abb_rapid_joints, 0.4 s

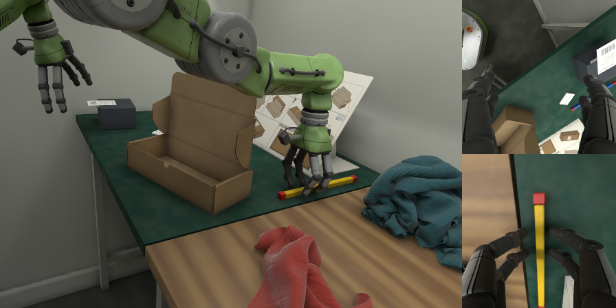R joints 17 37 18 32 143 106 69, 608 -382 23, -4 -6 -100, 50 86 -7, 30, tips 19 -23 146, 18 23 147, -18 23 146, -18 -23 146. L joints 6 -36 64 92 50 -130 -114, 452 223 152, 30 -2 -95, 87 42 27, 126, tips 18 74 147, 18 -74 147, -18 -74 147, -18 74 147. Torso joints 747. Base. Camera -101 -540 371, 83 42 -38, 48 -87 9
T_ROB_R: MoveAbsJ [17.5,37.1,17.6,31.6,142.6,106.0,69.2], vmax, fine, tool0;
T_ROB_R: g_MoveTo 30.0;
T_ROB_R: Set_thumb [18.5,-22.9,146.4];
T_ROB_R: Set_index [18.4,23.1,146.6];
T_ROB_R: Set_middle [-18.4,23.3,146.5];
T_ROB_R: Set_ring [-18.4,-23.4,146.3];
T_ROB_L: MoveAbsJ [6.4,-35.6,64.1,92.5,50.5,-130.0,-113.7], vmax, fine, tool0;
T_ROB_L: g_MoveTo 126.1;
T_ROB_L: Set_thumb [18.2,74.1,146.9];
T_ROB_L: Set_index [18.4,-74.0,146.9];
T_ROB_L: Set_middle [-18.4,-73.6,146.7];
T_ROB_L: Set_ring [-18.4,74.0,146.6];
Set_torso [747.5];
Set_base [0.0,0.0,0.0];

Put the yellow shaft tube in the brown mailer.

T_ROB_R: MoveAbsJ [17.6,37.6,16.3,31.4,143.5,104.1,70.2], vmax, fine, tool0;
T_ROB_R: g_MoveTo 29.9;
T_ROB_R: Set_thumb [18.5,-23.3,146.5];
T_ROB_R: Set_index [18.4,23.9,146.7];
T_ROB_R: Set_middle [-18.4,23.2,146.5];
T_ROB_R: Set_ring [-18.4,-23.3,146.3];
T_ROB_L: Set_thumb [18.3,73.7,147.0];
T_ROB_L: Set_middle [-18.4,-74.1,147.2];
T_ROB_L: Set_ring [-18.4,73.6,147.0];
Set_base [0.0,-0.1,0.0];
